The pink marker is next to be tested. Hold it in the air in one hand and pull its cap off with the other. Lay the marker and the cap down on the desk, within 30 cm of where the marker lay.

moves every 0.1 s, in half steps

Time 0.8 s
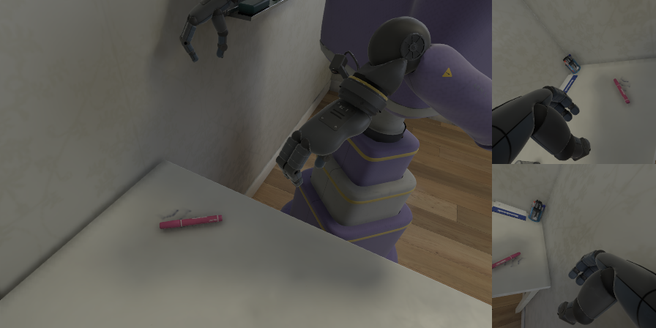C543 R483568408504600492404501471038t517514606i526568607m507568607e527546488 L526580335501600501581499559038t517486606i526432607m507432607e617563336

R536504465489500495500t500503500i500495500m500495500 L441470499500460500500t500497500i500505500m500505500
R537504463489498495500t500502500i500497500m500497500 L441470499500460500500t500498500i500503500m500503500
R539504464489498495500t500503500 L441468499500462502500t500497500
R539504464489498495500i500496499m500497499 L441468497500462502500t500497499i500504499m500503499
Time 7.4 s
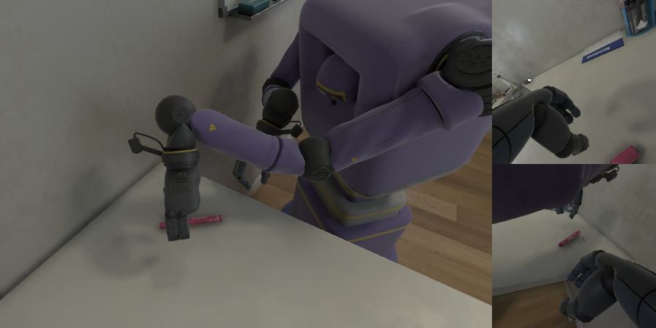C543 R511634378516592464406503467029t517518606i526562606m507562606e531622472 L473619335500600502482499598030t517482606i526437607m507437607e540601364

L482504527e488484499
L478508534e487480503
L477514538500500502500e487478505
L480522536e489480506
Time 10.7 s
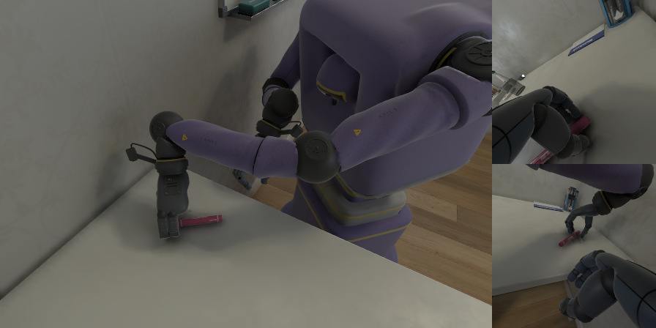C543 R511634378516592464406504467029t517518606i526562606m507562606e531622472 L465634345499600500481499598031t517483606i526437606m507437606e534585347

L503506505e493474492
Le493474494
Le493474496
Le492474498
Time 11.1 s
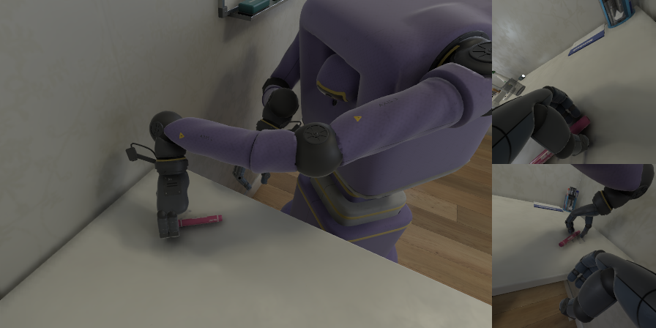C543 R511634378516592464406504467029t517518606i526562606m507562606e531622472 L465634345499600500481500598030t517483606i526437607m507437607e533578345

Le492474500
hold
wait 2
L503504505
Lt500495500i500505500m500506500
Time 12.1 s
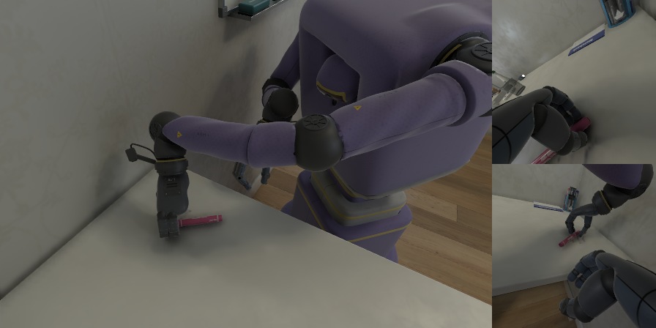C543 R511634378516592464406504467029t517518606i526562606m507562606e531622471 L465634344499600500481499598020t517477606i526442607m507442607e532574344

Lt500496500i500505500m500505500
Lt500496500i500505500m500505500
Lt500496500i500505500m500505500
Lt499500500i500505500m500501500
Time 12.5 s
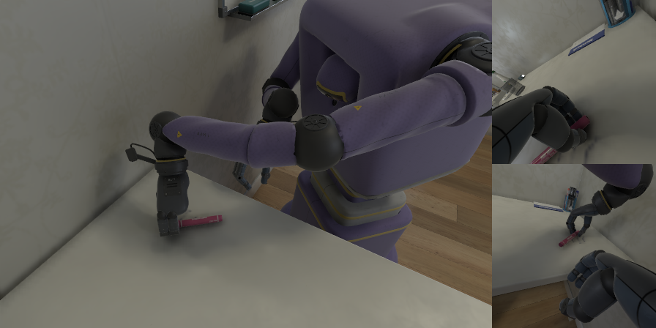C543 R511634378516592464406504467029t517518606i526562606m507562606e531622472 L465634344499600501481499598012t517474606i526447607m507447607e532574344

Lt501487496i500508497m500504498
Lt503474489i500516492m500509496
Lt504465482i500522487m500512494
L503500505
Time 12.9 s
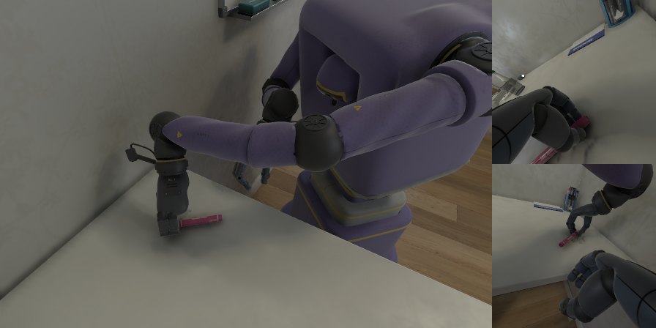C543 R511634378516592464406504467029t517518606i526562606m507562606e531622472 L465634345499600501481499598008t517472605i526448606m507448606e532574344

L503488505i500523487m500513494
R502496500500498500500 L505474505502502500500t504467482
R506488493499496506500 L507456504502502500500e499476485
R510478484499492514500e479484491 L512450503504506499500e503470478
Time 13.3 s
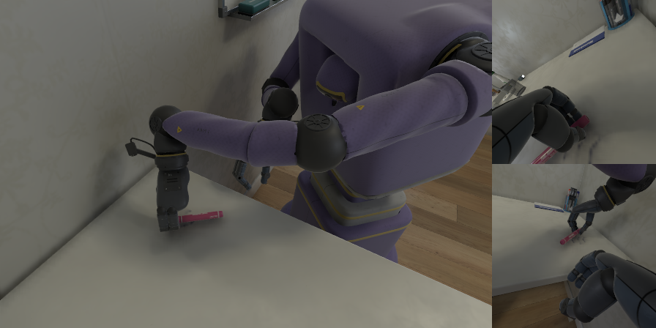C543 R512633377515592464406502466029t517518606i526562606m507562606e531622471 L466630345499600502482498598007t517471605i526448606m507448606e532572341

R514470474499488522500e464470486 L520452504508512500500
R513464468500484527500e457464482 L531464507512520501500
R516462465500484529500e458460476 L541476509515526499500
R516460465500484529500e459456474 L545482510516528500500
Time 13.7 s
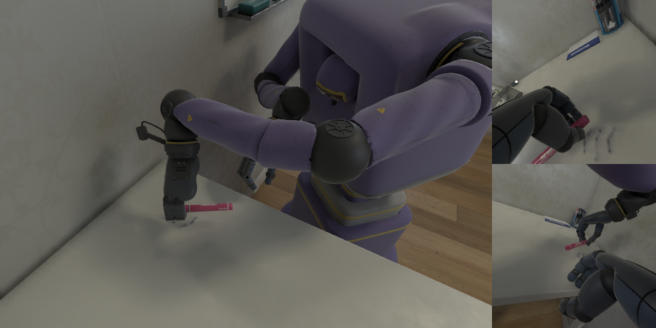C543 R514627370501594465411485456029t517518606i526562606m507562606e523615467 L471622347500600510495490599007t517471605i526448606m507448606e537568330

R516460465498482528500e461452473 L544484512516530500500
R518460465500482529500e461450471 L546488512516532500500
R518460465500484529500e466446468 L548488513519532498500
R516460465499484531500e470446469 L549488511519532498500
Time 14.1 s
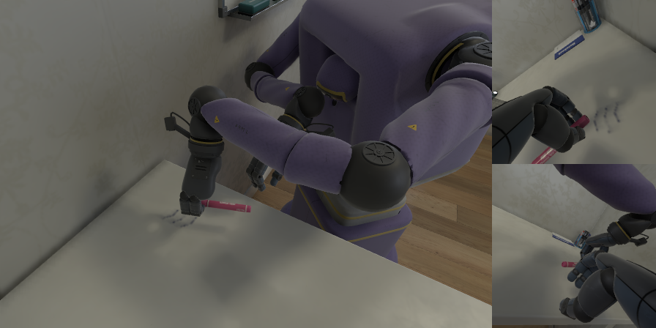C543 R517618362486592464423467446029t517518606i526562606m507562606e515604460 L481620349504597522518477596007t517471605i526448606m507448606e545567318

R516462467499482531500e480454471 L549486511518532500500
R518462467498482528500e490466473 L548488513518532500500
R516460467498484528500 L546486512518530500500
R516462467500484527500 L544488512517530498500
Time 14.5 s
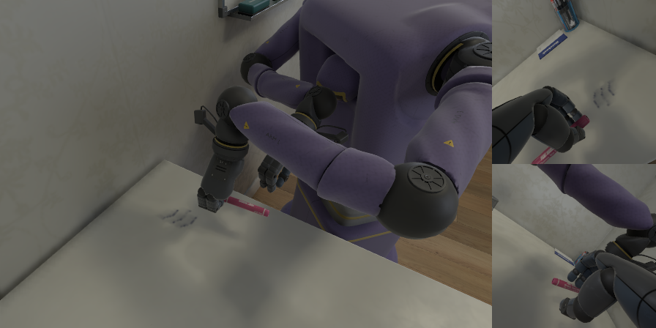C543 R520611355471587460439451437029t517518606i526562606m507562606e512595454 L491617352511593534539465585007t517471605i526448606m507448606e555567308

R513466470501484525500 L541488511515528497500
R511472478500486520500 L534490512515524499500
R510478484498490516500 L526492510510518500500
R507482487497494512500 L521492507508514500500
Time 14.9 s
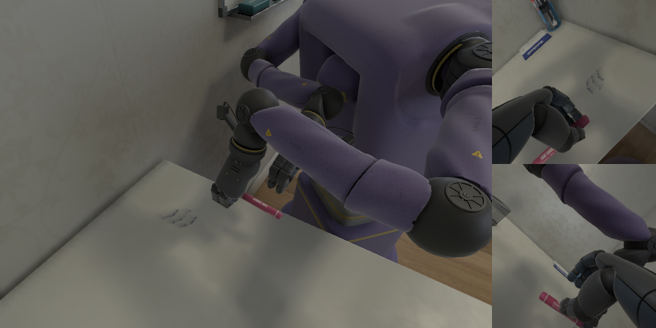C543 R522605349461582457454443432029t517518606i526562606m507562606e512591450 L499616354518590541553456572007t517471605i526448606m507448606e562568303

R505490495499498506500 L511494505
hold
R502496502
L502498502
hold
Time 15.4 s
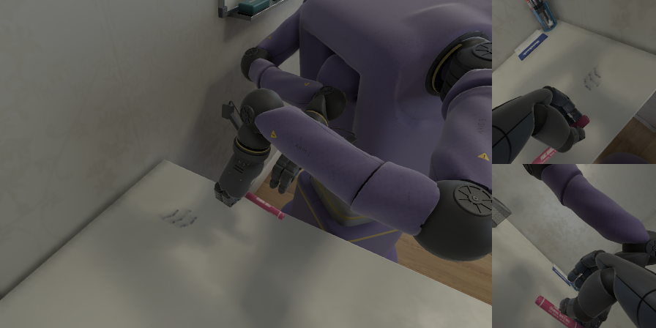C543 R522603348460580456457441432029t517518606i526562606m507562606e512590449 L500615354520589542555455570007t517471605i526448606m507448606e563568302

hold
L503496503
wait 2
L501496504
hold
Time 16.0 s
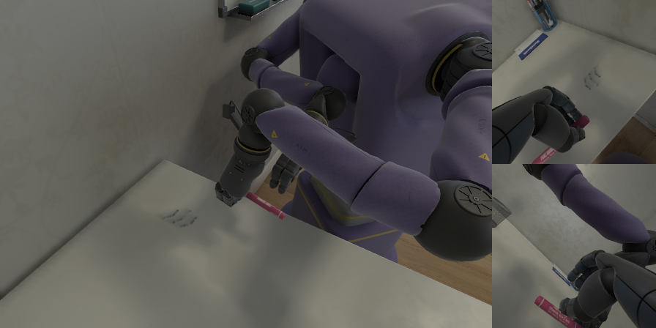C543 R522603348460580456456441432029t517518606i526562606m507562606e512590449 L501615354520589542555455570007t517471605i526448606m507448606e563568302

L502496502
R500506502500498502500
R496518499
R495532495502496500500e501506504
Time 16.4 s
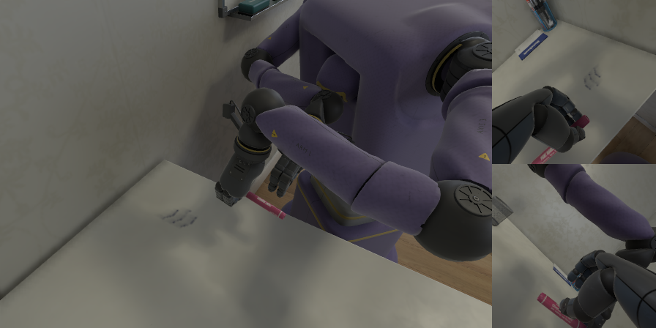C543 R521606347460580456458441431029t517518606i526562606m507562606e512591449 L501615354520589542555455570007t517471605i526448606m507448606e563568302

R493540492502496500500e505514505
R490540492e515530507
R490536492500498500500e517532506
R492528492
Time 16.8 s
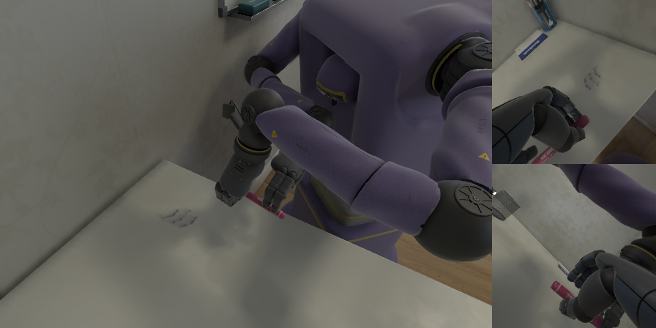C543 R519615345460581456459442430029t517518606i526562606m507562606e515596450 L501615354520589542555455570007t517471605i526448606m507448606e563568302

R492520492
R495510495
hold
R502498502
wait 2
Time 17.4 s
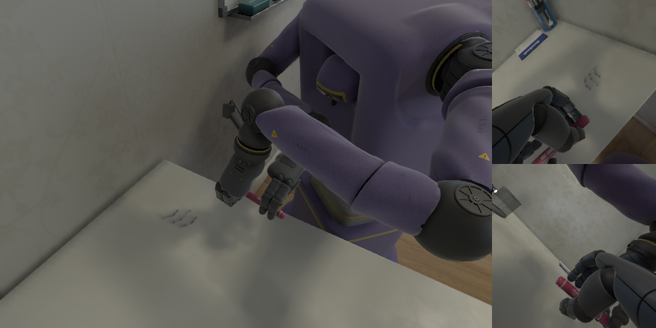C543 R518618344460580456459441430029t517518606i526562606m507562606e516597450 L501615354520589542555455570007t517471605i526448606m507448606e563568302

R503496503
Rt500506500i500496501m500496501
hold
R502496502i500495500m500495500
Rt500504500i500494500m500494500
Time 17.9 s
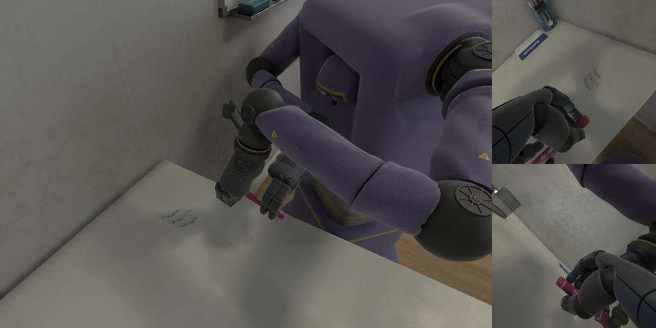C543 R518618344461580456459441430019t517524606i526558607m507558607e516597450 L501615354520589542555455570007t517471605i526448606m507448606e563568302

Rt500504500i500494500m500494500
Rt500504500i500495500m500495500
Rt500504500i500494500m500494500
Rt500501500i500499500m500499500
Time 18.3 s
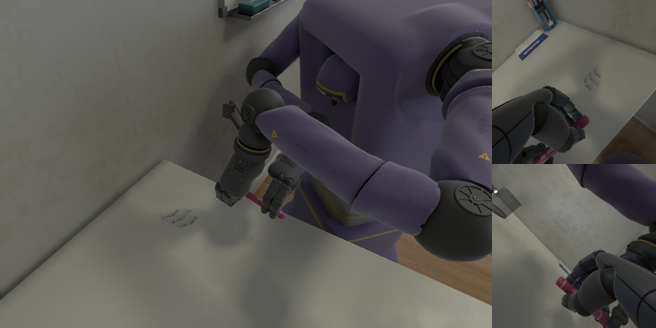C543 R518618344460580456459441430011t517525606i526552607m507552607e516597450 L501615354520589542555455570007t517471605i526448606m507448606e563568302

Rt501514496i500491496m500495498
Rt503527488i500483490m500491495
Rt504535481i500477486m500487493
Rt504533482m500488494 L497496505
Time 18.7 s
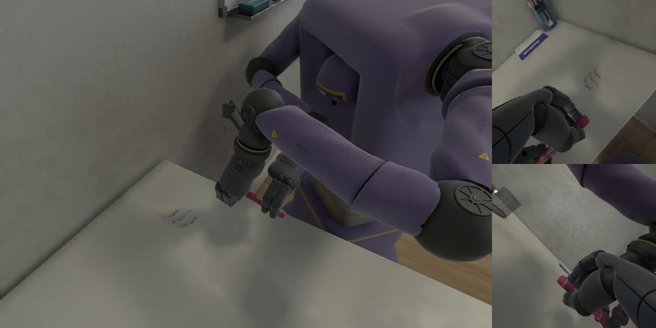C543 R518618344460580456459441430006t517529605i526551606m507551606e516597450 L501615354520589542555455570007t517471605i526448606m507448606e563568302

Rt504532483i500477487m500487494 L492496508
R503496503 L492496508
L490494508
L490494510
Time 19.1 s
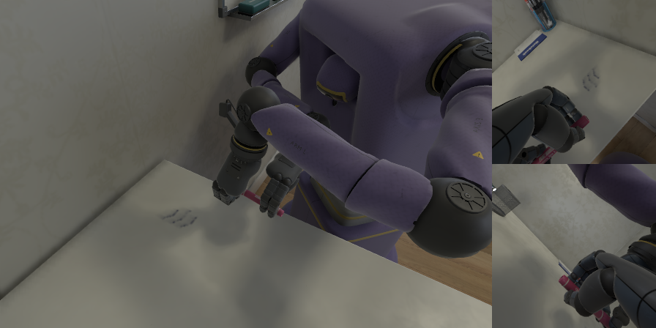C543 R517618344460580456459441430004t516531604i526550606m507550606e516597451 L499615355520589542555454570008t517471605i526448606m507448606e562568303

L489494512
Rt504522489i500481489m500490496 L490496508
Rt504519490 L491496504
Rm500491496 L495496503
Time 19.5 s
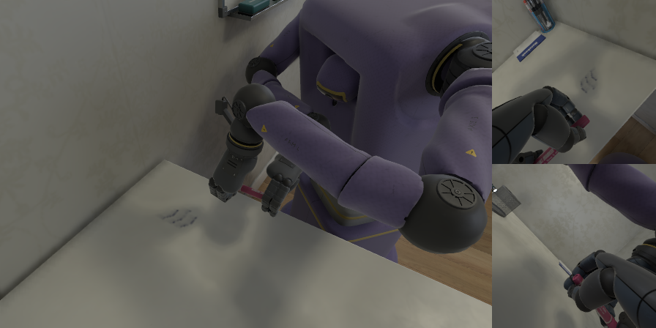C543 R518618344460581456459442430000t517541602i526544604m507544604e516597450 L497615357520589542555454570008t518472605i526448606m507448606e560568305

Rt504520488i500482488m500490495 L495496505
Rt504521488 L495496505
L495496503
L495496503
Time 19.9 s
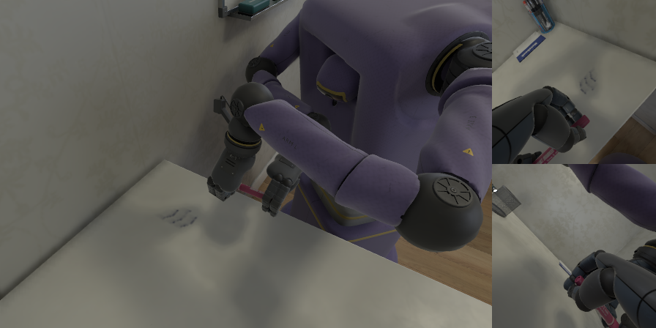C543 R518618344460581456459442430000t517541602i526543604m507543604e516597450 L497615357520589542555454570008t519472605i526448606m507449606e559568305

L495496505
Ri500482488m500490495
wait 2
Rt502511495i500491495m500495498 Lt502466482
Rt500501500i500501500m500501500
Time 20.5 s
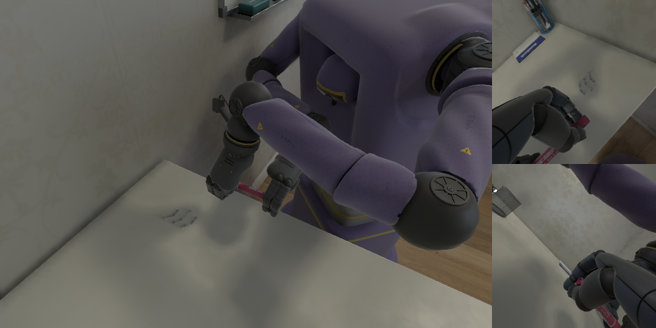C543 R518618344460581456459442430000t517540602i526543605m507543605e516597450 L496614358520589542555454570008t518472605i526448606m507449606e558568306

Rt500498500i500502500m500502500
Rt500497499i500503499m500504499
Rt500489501i500510500m500510500
R503494503500500502500t500483503i500514501m500516500
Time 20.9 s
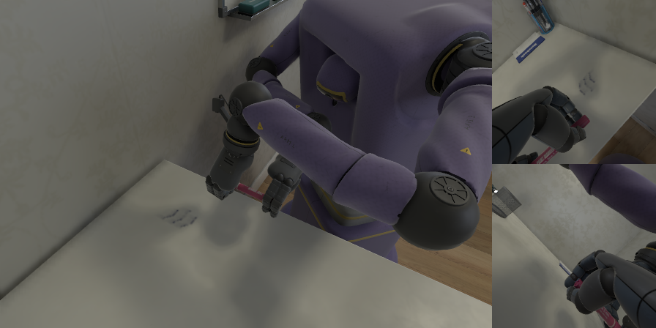C543 R518618344461581456459442430000t517536602i526550605m507550605e516597450 L496614358520589542555455570008t518472605i526449606m507449606e558568306

Rt500483503i500512501m500517500
Rt500488502i500507501m500514500
Rm500505501
R500498502m500500501
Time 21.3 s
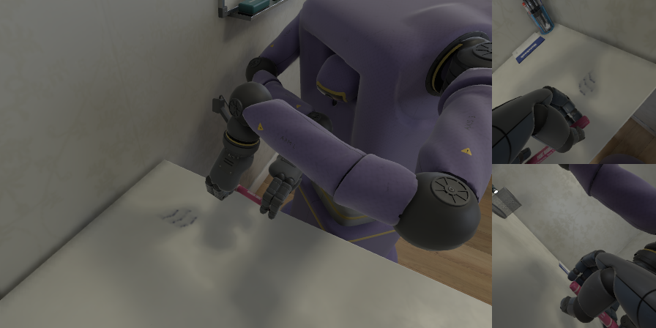C543 R518617344460580456460441430030t517519605i526564606m507565606e516597450 L496615358520589542555455570007t517472605i526449606m507448606e558568306

Rt500498500
Ri500499500m500499500
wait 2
R497494503497502495500 L504498499
R495490503493506492500 L509498496
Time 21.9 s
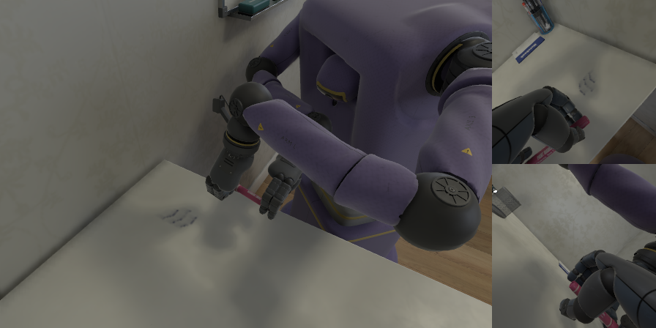C543 R518617344461580455459441431030t516518605i526563607m507563607e516597450 L496615357520589542555455570007t517472605i526449606m507448606e559568305

R495488503493506492500 L516498493
R495490503495504495500 L521500490
R497494503 L521500490
R500496502498502500500 L516498493
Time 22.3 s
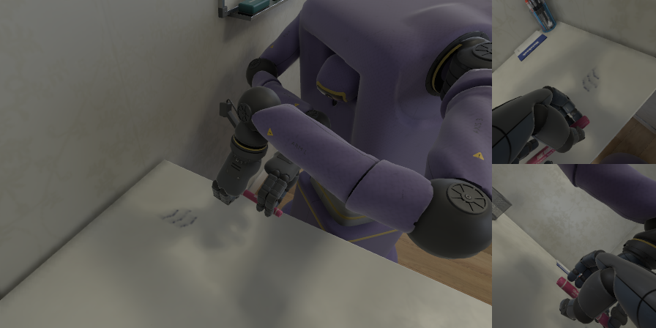C543 R517616344463580454454441434030t516518605i526563607m507563607e516598451 L500615355520589542555455570007t517472605i526449606m507448606e562568303

L509498498
hold
hold
hold
R502496502t500504500i500495500m500495500
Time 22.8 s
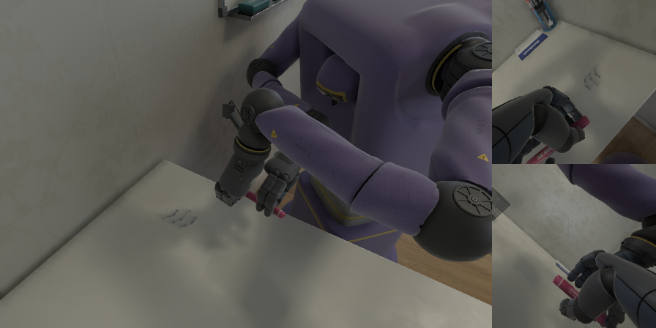C543 R517616344462580454454440435030t516518605i526563607m507563607e516598451 L500615354520589542555455570007t517472605i526449606m507448606e563568303

hold
Rt500504500i500495500m500495500
Rt500503500i500495500m500495500
Rt500503500i500495500m500495500
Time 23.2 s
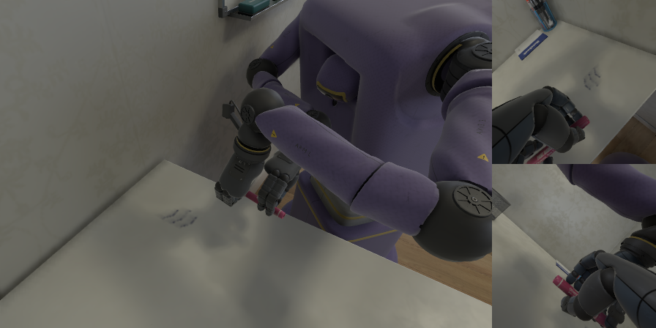C543 R517616344462580454454440435018t517522605i526556607m507556607e516598451 L500615354520589542555455570007t517472605i526449606m507448606e563568303

Rt500503500i500495500m500495500
Rt500503500i500495500m500495500
Rt500503500i500495500m500495500
Rt500499500i500495500m500497500
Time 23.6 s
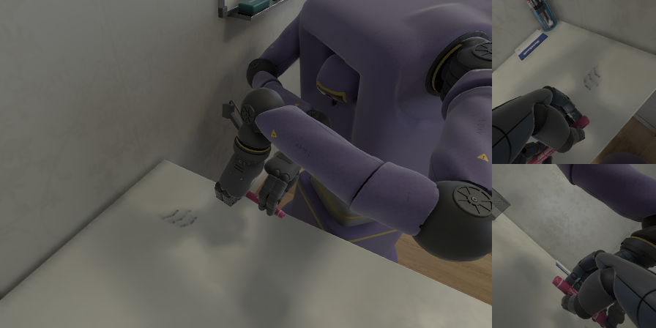C543 R517616344462580454454440435012t517524606i526551607m507551607e516598451 L500615355520589542555455570007t517472605i526449606m507448606e563568303

Rt501512497i500492496m500496498
Rt503526490i500485491m500492496
Rt505536483i500479487m500489494
Rt504533483i500479487 L502496500
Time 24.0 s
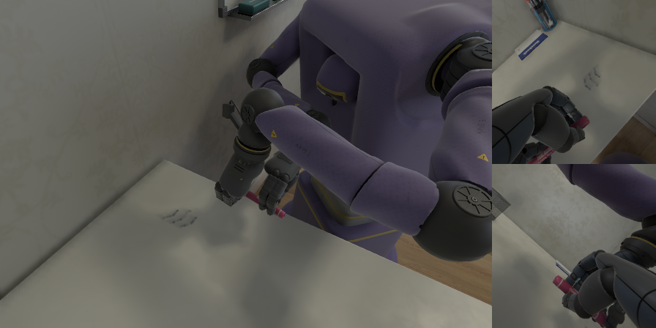C543 R517616344462580454454440435008t517526605i526550606m507550606e516598451 L500615355520589542555455570007t517472605i526449606m507448606e563568303

Rt504534483i500477486m500487494
hold
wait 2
L499498506
L494496509
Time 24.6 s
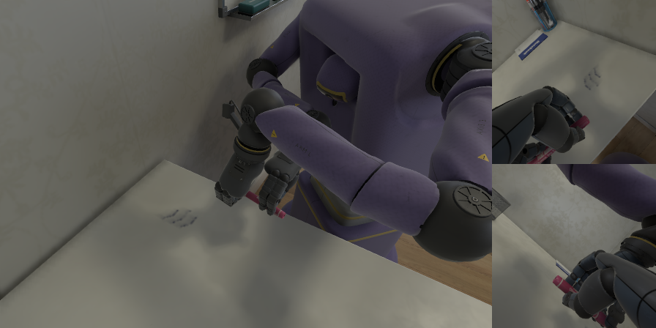C543 R517616344462580454454440435008t517526605i526550606m507550606e516598451 L500615355520589542555455570007t516472605i526449606m507448606e563568303

L492496510
L490496510
L490496510
L492494510t506467483
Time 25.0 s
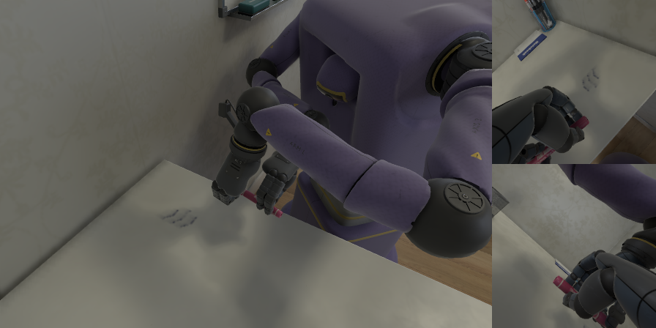C543 R516616344462580454453440435008t516527605i526550606m507550606e516598451 L499615355520589542555455570007t515471605i526449606m507448606e561568304

L492494510
L492494510
hold
L494494509
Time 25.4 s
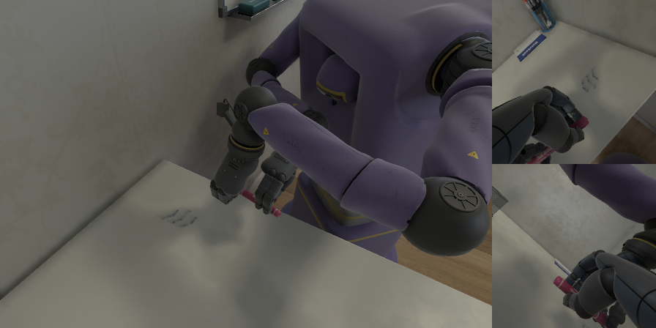C543 R515616345461580455453441435008t516527605i526550606m507550606e516598451 L498615356520589541555455570007t515472605i526449606m507448606e560568304

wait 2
L493494511
L491494512
L492496508
L497498505
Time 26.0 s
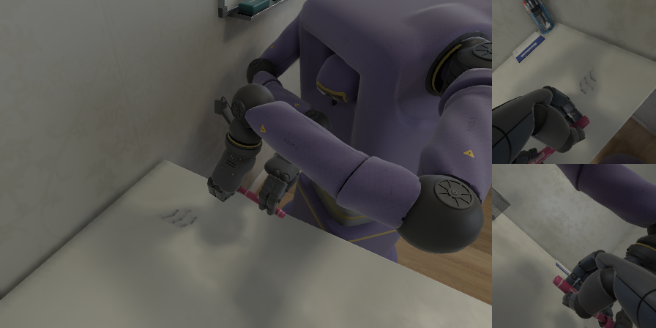C543 R517616344462580454454440435008t517526605i526550606m507550606e516598451 L496615357520589542555455570007t517472605i526449606m507448606e559569305

hold
hold
hold
L485496513t506467483
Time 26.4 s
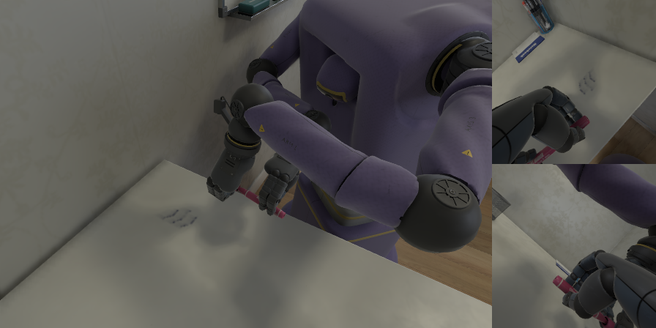C543 R517616344462580454454440435008t517526605i526550606m507550606e516598451 L496615358520589542555455570008t517472605i526449606m507448606e559569305

L468496526e465494527
L460494534
R502498502502500498500 L463494529498500502500
R502502500507498495500 L476502499492500507500
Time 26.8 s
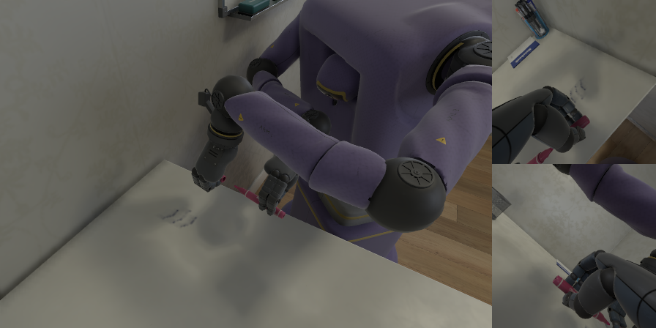C543 R517616344463581455453442434008t517526605i526550606m507550606e517598451 L488615363519589541556456570008t518472605i526449606m507449606e552568312

R502506498512496490500 L488510462485500511500
R505510497520492486500 L493514437480500514500
R505512497522492482500 L493516429476500517500
R502514498522492482500 L494518427476498517500
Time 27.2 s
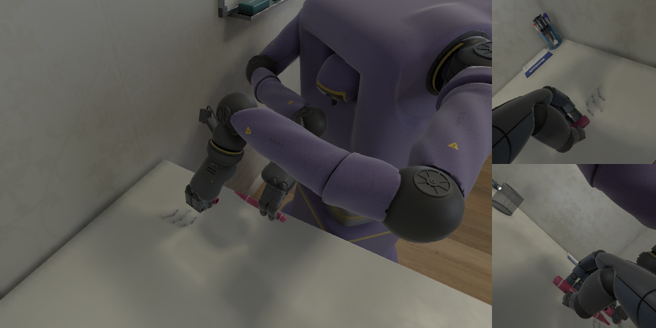C543 R518619343475590465451457424008t517526605i526550606m507550606e516595449 L485619349509596526560473576008t518472605i526449606m507449606e555568308

R502512498520492484500 L495516431476498515500
R503512497520492486500e495478485 L495514438479500514500e520498484
R505512497517494487500e497480485 L496516446480500514500
R502520498515494489500 L496520454483498513500
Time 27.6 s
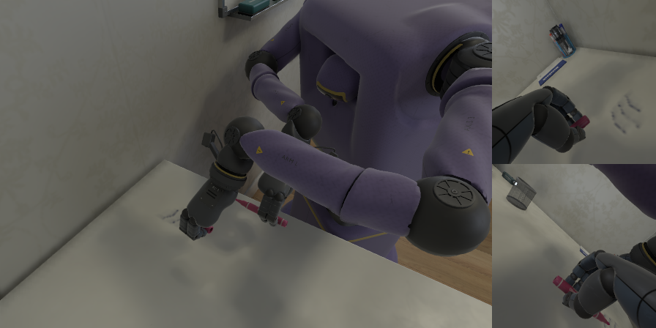C543 R518623342486596477452473417008t517526605i526550606m507550606e515591446 L484623335499599512561492579008t518472605i526449606m507449606e560568304

R502528500513494489500 L498528465488498508500
R502532500510496492500 L497530477490500506500
R502534500 L499532485
R502532502502500498500 L501530494498500502500
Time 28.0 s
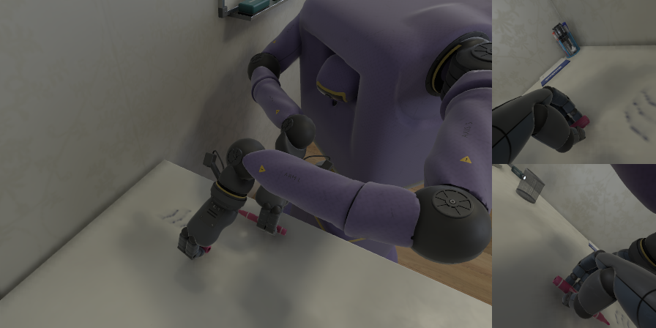C543 R518631342491598483453481414008t517526605i526550606m507550606e517592444 L483630330495600506561498579008t518472605i526449606m507449606e562571304

R502526502 L500524500
R502518502 L502518502
R502512502 L502512502
hold
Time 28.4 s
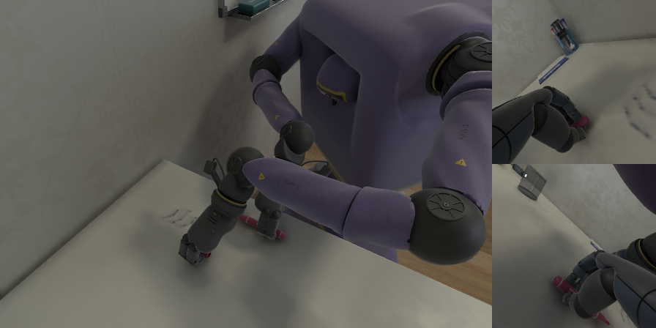C543 R519634342491598483453481414008t516527605i526550606m507550606e518593444 L483634330495600506561499579007t518472605i526449606m507449606e562574304

R502508502
Rt506533484
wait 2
R502506502 L502500502
R502502502t504525489i500482490m500490495 Lt503474489i500517491m500509496
Rt501509497i500494497m500496498 L502498502t501491498i500506498m500503499
R502502502t500499500i500501500m500501500 Lt500501500i500499500m500499500
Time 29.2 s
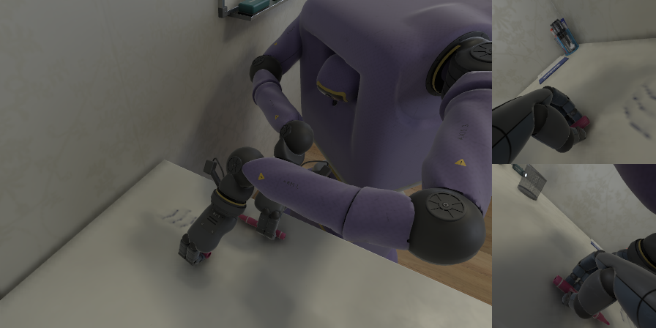C543 R518634342491598484453481414009t517526605i526551607m507551607e518593444 L483634330495600506561498579009t517473606i526449606m507449606e562574304

Rt500497500i500503500m500503500 Lt500502499i500496500m500496500
Rt500495500i500504500m500504500 Lt500504499i500494500m500494500
Rt500492500i500508499m500508499 Lt500506499i500491500m500491500
Rt500491501m500508499 Lt500506500i500493500m500491500
